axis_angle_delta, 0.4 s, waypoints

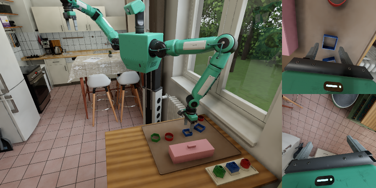R 396 -420 709, 0 0 -100, 0 100 0, 110. L 171 548 74, 0 0 -100, -57 -82 0, 64. Base. Camera 996 850 757, -66 -60 -45, -66 75 -2

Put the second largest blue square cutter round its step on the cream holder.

right position: 0.1 0.1 0.0
left position: -0.4 -0.1 -4.8; rotation: -0.18 0.84 -0.52 0.7
base: 0.0 0.0 0.0
